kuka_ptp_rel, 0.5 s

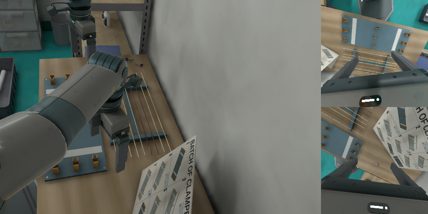R joints -8 97 0 127 91 -80 37, 392 -491 305, 0 0 -100, 0 -100 0, 128. L joints 84 5 -84 99 -95 96 -87, 511 -96 308, 0 0 -100, 0 100 0, 128. Torso joints 862. Base. Camera 170 -897 917, 50 52 -69, 80 -59 14

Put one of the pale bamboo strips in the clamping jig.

R: PTP_REL {A1 4.46, A2 -0.51, A3 -3.68, A4 0.97, A5 -0.28, A6 -0.72, A7 0.51}
L: PTP_REL {A1 0.18, A2 0.14, A3 0.12, A4 1.34, A5 0.02, A6 0.18, A7 1.18}
SET_base({forward 71.3, left -25.2, turn_left -10.77})
